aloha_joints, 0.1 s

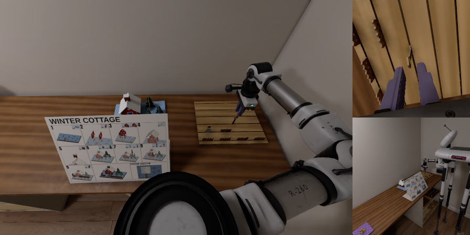R joints 79 91 -95 92 -89 85 -78, 700 -303 116, 0 0 -100, 100 2 0, 18. Torso joints 684. Base. Head 0 53. Camera 244 0 668, 61 0 -80, 0 -100 0
[1.378, 1.594, -1.657, 1.600, -1.552, 1.488, -1.369, 0.17, 0.684, 0.000, 0.000, 0.000, -0.001, 0.920]

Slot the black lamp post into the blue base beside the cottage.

[1.376, 1.583, -1.668, 1.600, -1.563, 1.478, -1.368, 0.17, 0.684, 0.000, 0.000, 0.000, -0.001, 0.919]
